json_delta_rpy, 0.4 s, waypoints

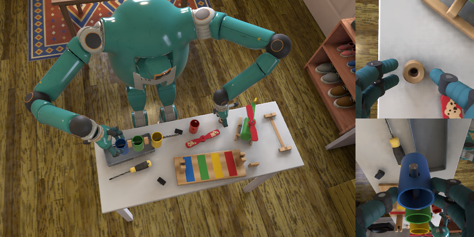R 440 -202 217, 1 42 -91, -100 2 0, 36, tips 0 -27 145, 12 26 146, -12 26 146. L 335 304 28, 1 22 -98, 100 2 1, 40, tips 0 29 145, 12 -29 146, -12 -28 146. Base. Camera 853 -122 1238, -42 15 -90, 23 97 6

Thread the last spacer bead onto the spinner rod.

{"right": {"position": {"x": -0.2, "y": 0.0, "z": 0.9}, "rotation": {"roll": 0.4, "pitch": 0.0, "yaw": 0.0}, "grip": 0.17, "thumb": {"thumb_x": 0.0, "thumb_y": 34.6, "thumb_z": -15.9}, "index": {"index_x": 0.0, "index_y": -25.4, "index_z": -8.2}, "middle": {"middle_x": 0.0, "middle_y": -28.5, "middle_z": -11.6}}, "left": {"position": {"x": 0.1, "y": 0.0, "z": -7.8}, "rotation": {"roll": -0.1, "pitch": -0.1, "yaw": -0.1}, "grip": 0.20, "thumb": {"thumb_x": 0.0, "thumb_y": -8.0, "thumb_z": 0.2}, "index": {"index_x": 0.0, "index_y": 6.8, "index_z": 0.0}, "middle": {"middle_x": 0.0, "middle_y": 8.0, "middle_z": 0.2}}, "base": {"forward": 0.0, "left": -0.1, "turn_left": 0.0}}
